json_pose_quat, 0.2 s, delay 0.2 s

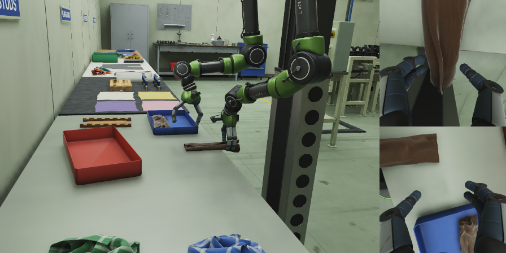R 330 -155 906, 25 32 -91, 97 -9 24, 85, tips 0 -52 145, 12 51 147, -12 50 147. L 165 -43 835, 0 0 -100, -1 -100 0, 67, tips 0 43 145, 12 -41 146, -12 -42 147. Base. Camera 637 1257 1316, -22 -93 -29, -98 21 4
{"right": {"position": [0.330, -0.155, 0.906], "rotation": [0.027, -0.709, -0.674, -0.205], "gripper": 0.085, "thumb": [0.000, -0.052, 0.145], "index": [0.012, 0.051, 0.147], "middle": [-0.012, 0.050, 0.147]}, "left": {"position": [0.165, -0.043, 0.835], "rotation": [0.001, -1.000, 0.006, -0.002], "gripper": 0.067, "thumb": [0.000, 0.043, 0.145], "index": [0.012, -0.041, 0.146], "middle": [-0.012, -0.042, 0.147]}, "base": [0.000, 0.000, 0.000]}

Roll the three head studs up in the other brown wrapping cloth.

{"right": {"index": [0.012, 0.051, 0.146]}, "left": {"position": [0.165, -0.043, 0.818], "gripper": 0.068, "thumb": [0.000, 0.042, 0.145], "index": [0.012, -0.042, 0.146], "middle": [-0.012, -0.041, 0.147]}}
